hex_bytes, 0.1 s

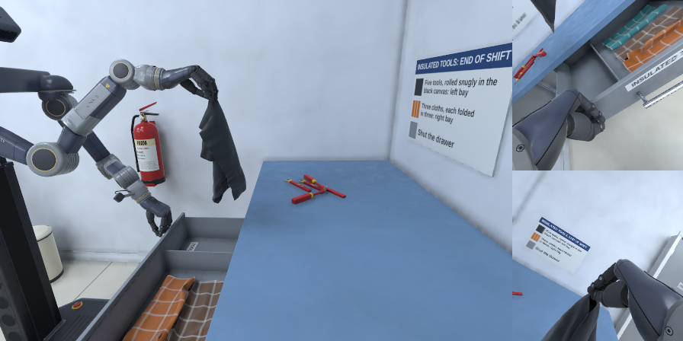R -126 25 803, 70 71 6, 71 -70 -8, 0, tips 14 43 125, 27 48 125, 4 53 127, -13 47 122, -27 49 109. L -380 511 897, -5 100 -4, -99 -4 11, 0, tips 15 -41 124, 21 -51 126, 4 -48 125, -12 -51 122, -27 -53 109. Base. Camera 1282, -1 30 95, 100 4 0

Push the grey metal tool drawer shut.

800800800800800800FFF80080080080080080080080080080080080080080080080476E7F981380C801FFF800800800800800800800800800800800800800800800800800800
